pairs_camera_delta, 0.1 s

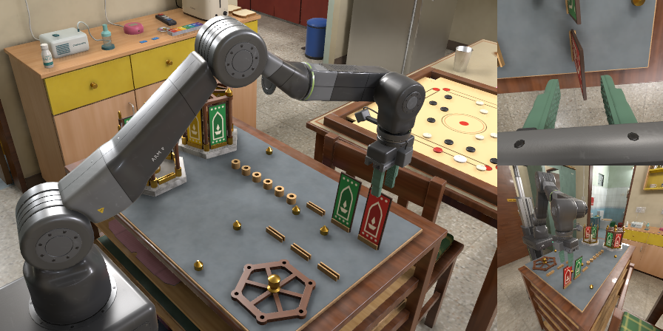R 304 47 1108, 0 83 55, 74 -37 56, 42. Base. Camera 830, 0 -83 -55

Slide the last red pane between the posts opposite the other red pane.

position x=-3 y=+4 z=+2 rotation rx=-0.1 ry=-0.1 rz=-0.1 | base forward=+0 left=+0 turn_left=+0.0
